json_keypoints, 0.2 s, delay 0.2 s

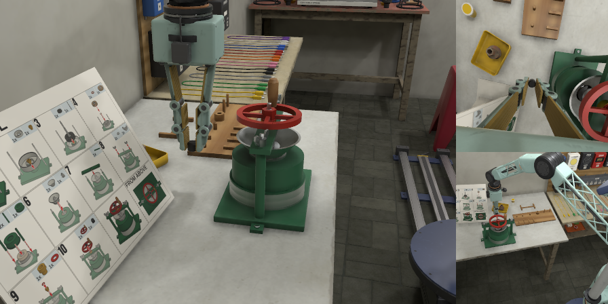R 825 579 115, 0 1 -100, -100 0 0, 21. Camera 560 1462 517, 19 -88 -43, -98 -21 -1
{"arm": {"points": [824.3, 578.6, 235.4, 845.0, 579.2, 115.5, 804.5, 579.3, 115.3]}}

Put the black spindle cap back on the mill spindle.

{"arm": {"points": [785.1, 581.6, 328.8, 794.9, 581.6, 208.8, 774.9, 581.7, 208.8]}}
